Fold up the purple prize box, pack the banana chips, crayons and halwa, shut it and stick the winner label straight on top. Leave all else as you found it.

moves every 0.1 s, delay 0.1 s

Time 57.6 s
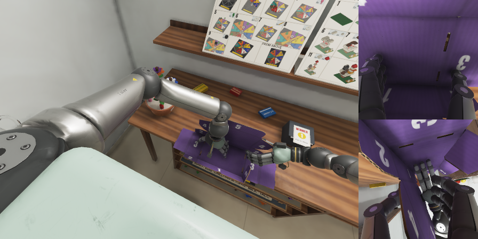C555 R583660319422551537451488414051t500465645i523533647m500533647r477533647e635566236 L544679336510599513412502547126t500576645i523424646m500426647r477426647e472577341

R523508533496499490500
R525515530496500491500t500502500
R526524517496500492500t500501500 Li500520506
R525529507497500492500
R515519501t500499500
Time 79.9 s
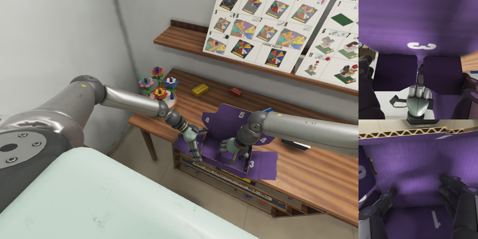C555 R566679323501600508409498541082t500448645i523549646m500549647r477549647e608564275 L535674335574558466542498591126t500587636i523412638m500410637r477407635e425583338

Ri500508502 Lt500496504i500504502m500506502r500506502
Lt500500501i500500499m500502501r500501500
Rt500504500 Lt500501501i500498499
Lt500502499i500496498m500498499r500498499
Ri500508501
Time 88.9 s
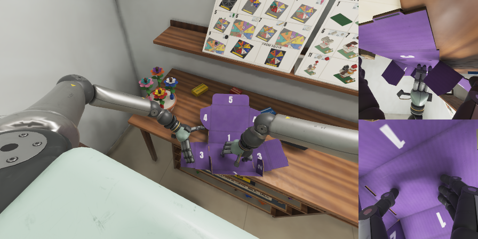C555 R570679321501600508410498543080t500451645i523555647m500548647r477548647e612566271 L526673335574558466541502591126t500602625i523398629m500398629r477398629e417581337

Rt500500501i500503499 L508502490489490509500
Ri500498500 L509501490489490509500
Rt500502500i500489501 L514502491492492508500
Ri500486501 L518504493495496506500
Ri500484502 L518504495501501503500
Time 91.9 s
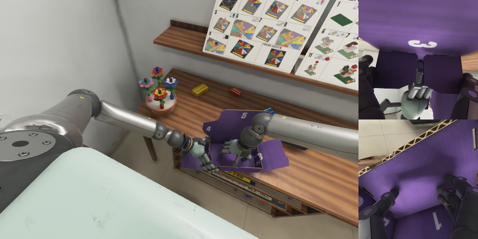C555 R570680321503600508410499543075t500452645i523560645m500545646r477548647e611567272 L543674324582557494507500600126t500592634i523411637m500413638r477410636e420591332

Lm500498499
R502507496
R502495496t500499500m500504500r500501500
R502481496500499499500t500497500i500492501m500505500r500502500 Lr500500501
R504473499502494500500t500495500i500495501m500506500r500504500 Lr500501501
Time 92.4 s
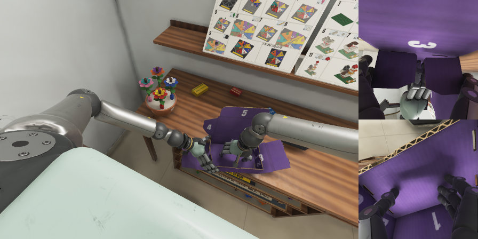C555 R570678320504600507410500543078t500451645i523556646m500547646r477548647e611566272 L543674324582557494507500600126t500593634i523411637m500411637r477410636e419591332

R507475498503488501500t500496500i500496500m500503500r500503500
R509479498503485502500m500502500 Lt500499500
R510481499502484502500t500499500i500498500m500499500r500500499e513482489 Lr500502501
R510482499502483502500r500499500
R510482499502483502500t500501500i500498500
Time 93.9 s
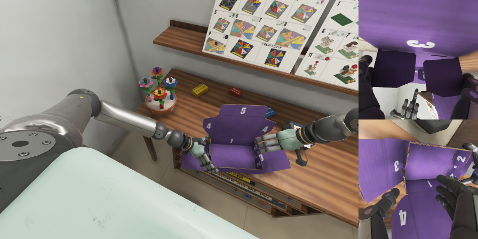C555 R596646317465592519407467485072t500453645i523543646m500543646r477543647e635547239 L542674324582557494507500600126t500593633i523411637m500410636r477408635e419591332

R548499495506505514500t500503500
R547500496505505514500t500505500i500496500m500495500r500496500
R544506496503504514500t500505500i500496500r500496500
R540513496501504514500t500505500i500495500m500496500r500496500
R532523495496503513500t500505500m500496500r500496500
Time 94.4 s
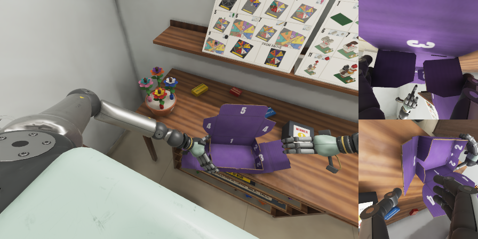C555 R621647316444577531418444489061t500458645i523537646m500537646r477537647e638552228 L542674324582557494507500600126t500593633i523411637m500410636r477408635e419591332

R525531495491502512500t500505500i500495500m500495500r500495500
R519530496490502511500t500505500i500496500m500495500r500495500e478527547
R515524497492502508500t500505500e478528538
R514521495493501507500t500505500m500498500r500498500e474537532
R508514496495501505500t500506499i500497500m500497500r500497500e479531523
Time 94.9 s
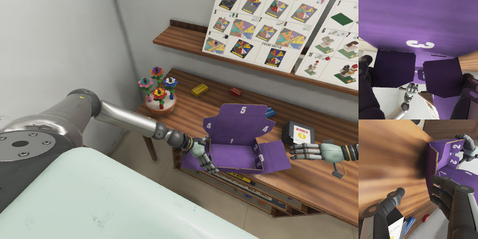C555 R635663313428566522432426502049t500465645i523532646m500531647r477531647e627570250 L542674323582557494507500600126t500593633i523411637m500410636r477408635e419591332

Rt500501500i500499500m500499500r500499500e490514510
Rt500501500m500501500r500501500
Rm500501500r500501500
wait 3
R499498498
hold
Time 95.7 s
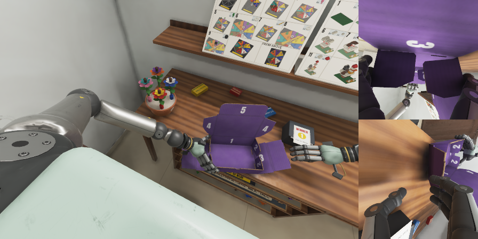C555 R635664313428566521433426504046t500467645i523530646m500531647r477531647e625573252 L542674324582557494507500600126t500593633i523411637m500410636r477408635e419591332

hold
hold
R490507496500501500500
R480514492500502501500
R473509492500501502500
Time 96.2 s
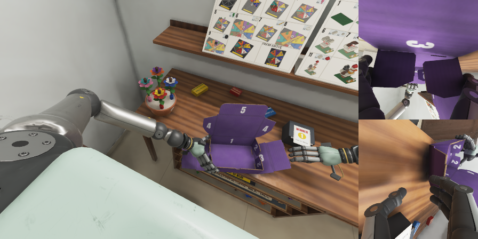C555 R631667311427565522434425505046t500467645i523530646m500531647r477531647e627572248 L542674323582557494507500600126t500593633i523411637m500410636r477408635e419591332

R471496496500500502500
R469486500499499501500
R467482502497498500500
R468483507497497498500
R469486511497496497500
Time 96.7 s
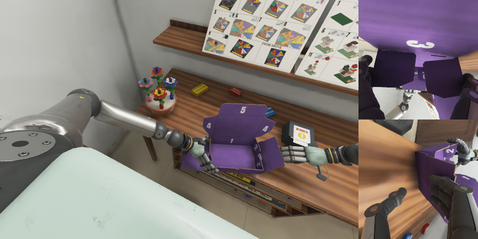C555 R616662312426565519435424505046t500467645i523530646m500531647r477531647e632566242 L542674324582557494507500600126t500593633i523411637m500410636r477408635e419591332

R470489513496496497500
R471491514496497497500i500501500
R472498511498498497500
R475507507500500497500
R476511505501500497500i500502501
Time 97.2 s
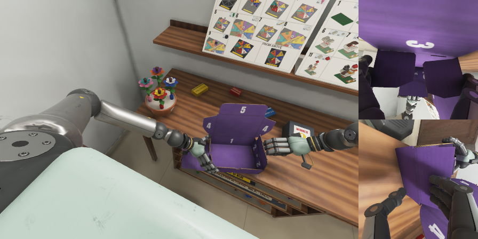C555 R602659318430570512430429506046t500467645i523530646m500531647r477531647e631562246 L542674324582557494507500600126t500593633i523411637m500410636r477408635e419591332

R477511504501501497500i500502501
R483510502503503493500t500503500i500500501m500498500r500498500
R491508500505505488500t500501500 L501499499
R496505499506505485500t500502500e508493485 L502499498
R496505498506505484500t500506499i500497500m500497499r500497499 L502499498
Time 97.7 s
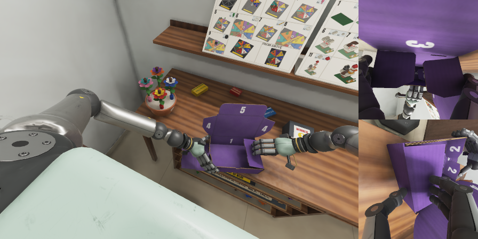C555 R594665320440578518421439506043t500468645i523530646m500530647r477530647e632564243 L542674324582557494507501600126t500594633i523411637m500410636r477408635e419591332

R496505499507505485500 L502499498
R497506499507505485500m500498500 L502500498
R497506498508505485500r500499500 L503499498
R497506498509504486500 L503499498
R498507497509504486500 L503499498
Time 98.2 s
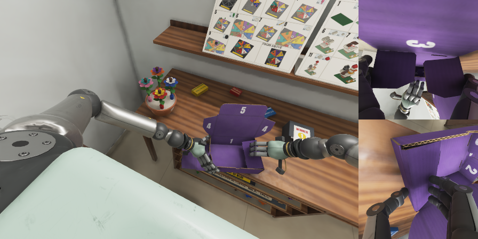C555 R593667320466588533408462507037t500472644i523529646m500527646r477527646e635562236 L543674323582557495506500600126t500594632i523411637m500410636r477408635e419591332

R498507497508504485500 L504499498
R498509498509503485500
R499511498510502485500
R500513498511501485500e497512501
R501515497510501485500e496513503
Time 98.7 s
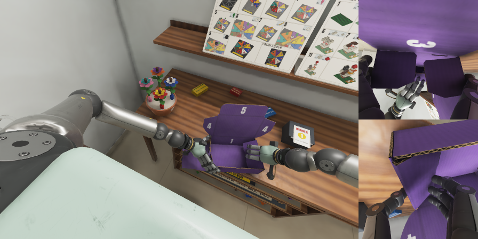C555 R592670321493585552401487507038t500471644i523536646m500527646r477527646e636565233 L544674324582557495506500600126t500594632i523411637m500410636r477408635e420592332

R502515498510501486500
R504515497508501487500
R506515497505501491500t500504499
R508516498
R509516498501500496500
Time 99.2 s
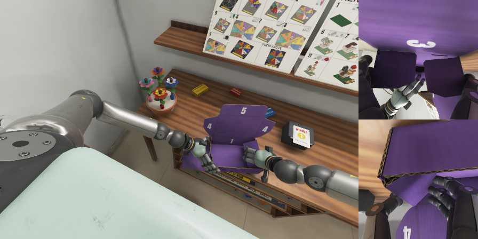C555 R592670321503578562400498508040t500469645i523536644m500527646r477527646e636569232 L544674324582557495506500600126t500594632i523411637m500410636r477409635e421592333

R510516498
R511515498501500496500
R512515498
R512515498500501496500
hold
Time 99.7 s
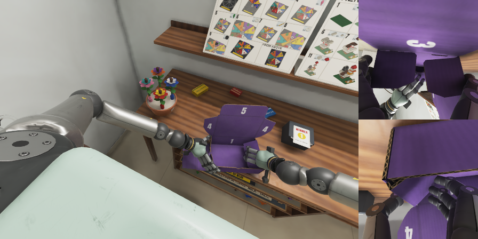C555 R593671321501578563400495508040t500472644i523539644m500529647r477527646e637569230 L544674324582557495506500600126t500594632i523411637m500410636r477409635e422592333

hold
R508515497
R509515497
hold
R509514497500500497500
R509513497500500499500
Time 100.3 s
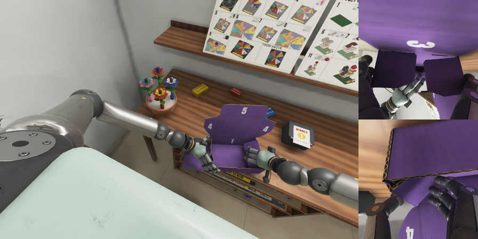C555 R594671321501578563400495508040t500472644i523539644m500529647r477527646e637569230 L545674324582557494507500600126t500594632i523411637m500410636r477409635e422592333

R509513497500501500500
R509512497500501500500
R509511498500500500500
R507510498500500501500 L501500499
hold
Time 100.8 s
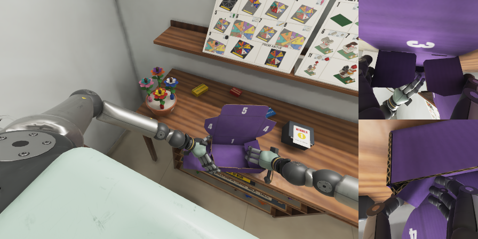C555 R595671321494577563401486508039t500473644i523539645m500530647r477527646e637569227 L544674324582557494507500600126t500594632i523411637m500410636r477409635e421592333

hold
hold
R505507499497499503500i500494501m500499500
R504505500494497509500t500501500i500499500m500499500
R503503501492496512500t500499500i500501500m500501500r500501500
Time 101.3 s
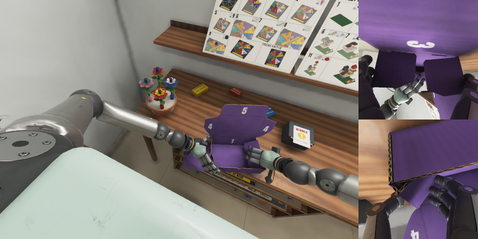C555 R595671321488578561402479507039t500473644i523539646m500529647r477527646e637568226 L544674323582557494507500600126t500594632i523411637m500410636r477409635e421592332

R501500501492496513500
R500499500492496513500e499494510
R500498500492495514500
R500498500493495515500t500497500i500503500m500503500r500504500
R501499501493495515500t500498500i500502500r500503500
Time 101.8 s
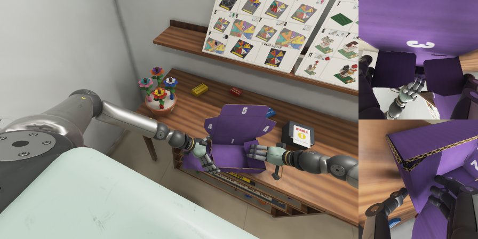C555 R594671321463580547410456504043t500471644i523540646m500532647r477528646e637565229 L544674323582557495507500600126t500594632i523411637m500410636r477409635e420592332

R501501501494494515500t500494500i500505500m500506500r500507500
R501501501494494515500t500494500i500502500m500503499r500504500
R502500500494495515500t500490500i500505500m500505499r500506500
R502500500494495515500t500492501i500502501
R502501500494494516500t500489501i500505501m500506500r500506501
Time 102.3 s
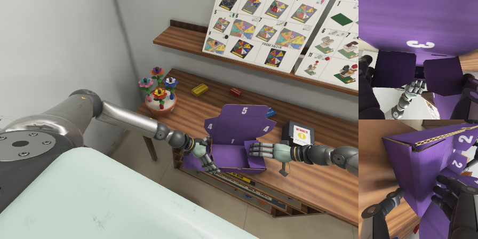C555 R595671321437570534426432503059t500462644i523545646m500538646r477535646e634568235 L544674323582557494507500600126t500594632i523411637m500410636r477409635e420592332

R501501501494495514500t500487501i500507501m500509500r500508501
R500500500496497509500t500488500i500506500m500509500r500508500 L501500499
Rm500506500 L502500499
Rt500498500i500499500m500499500r500503500 L503500499
Rt500501500i500495500 L504500499
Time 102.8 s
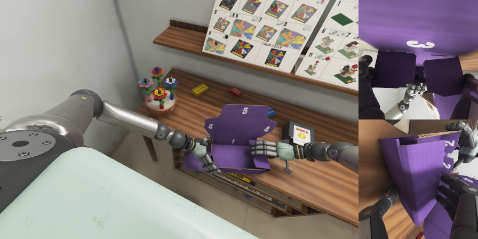C555 R596671321424560525439421504081t500449645i523552647m500548646r477544646e629573244 L544674323582557494507500600126t500594632i523411637m500410636r477408635e420592332

Rm500496500 L504500499
Ri500495500m500500501 L504500499
Rt500504500i500499500m500499500r500499500
Rt500508500i500499500m500497500r500497500
hold
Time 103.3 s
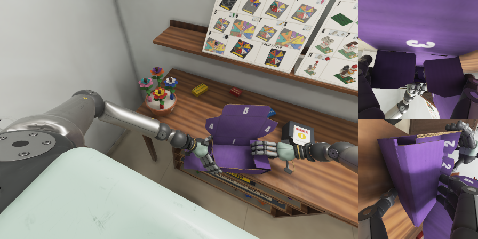C555 R596671321425561525438421504079t500450645i523548647m500546646r477544647e629573244 L546674323582557495507500600126t500594632i523411637m500410636r477408635e422593332

Ri500498500
hold
hold
Lt500496503m500501501r500504502
Lt500494505i500502501m500502502r500504503
L500499498t500495504m500504502
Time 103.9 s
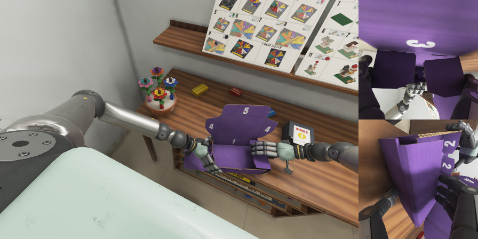C555 R596671321425561525438422504076t500451645i523548647m500545646r477542647e629573243 L546674323582557495507500600126t500594632i523411637m500410636r477408635e421593332

Lr500503502
L500500498m500504502
hold
L499500498m500503502
hold
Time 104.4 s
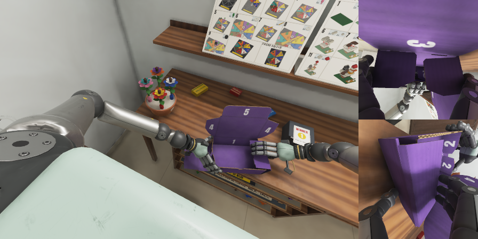C555 R596671321425561525438422504076t500451645i523548647m500545646r477542647e629573243 L545674323582557495507500600126t500593633i523412638m500413638r477410636e421592332

hold
hold
Lt500495503i500501500m500504502
L500500498t500493504i500503502m500506503r500503502
Lm500507503
hold
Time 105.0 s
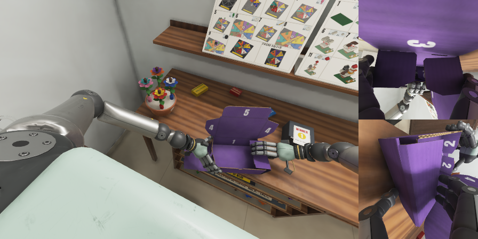C555 R596671321425561525438421504076t500451645i523548647m500545646r477542647e629573243 L545674322582557495507500600126t500592634i523414638m500415639r477410636e421592332

Lm500506503
L500500498
hold
hold
R499497499500500497500
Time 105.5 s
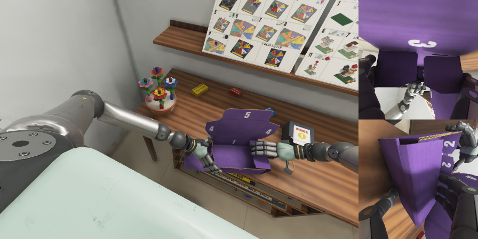C555 R596671321425561525438421504075t500451645i523548647m500545646r477542647e629573243 L545673322582557495507500600126t500591635i523415639m500417640r477412637e421592332

R500496498500500493500
R501494498500500491500t500507500i500496500m500497500r500498500
R501495498500500492500
R500495499500500493500i500496500m500496500r500497500
R500495499500500493500t500505500i500496500m500496500r500496500 Lt500496503
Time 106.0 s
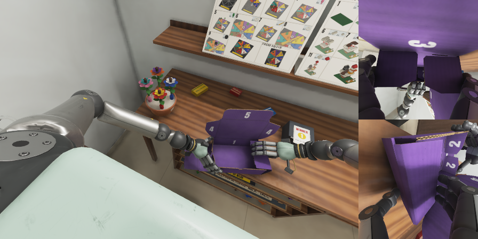C555 R597670320433570525429430504070t500455645i523546647m500543646r477541647e632567241 L545673322582557494507500600126t500590635i523415639m500417640r477412637e421593332

R500495499500500493500t500506500i500496500
R500495499500500493500i500496500m500497500r500497500
Rt500506500i500496500m500497500r500497500 Lt500495503i500501500
Ri500495500m500496500
Rt500507500m500496500r500497500
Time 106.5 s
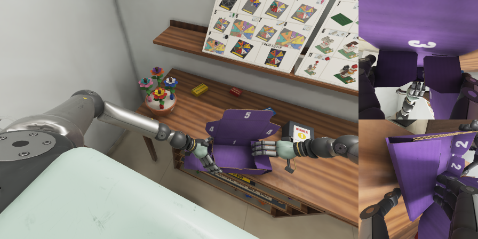C555 R597668320440576525422438505064t500458645i523543647m500539646r477537647e633564240 L545673322582557494507500600126t500590635i523416640m500417640r477412637e421592332

Ri500495500m500496500 Lm500505503
Rr500497500
Rt500506499i500495499m500497500r500497499
Rt500506499m500497500r500497499
Rt500506499m500497500r500497500
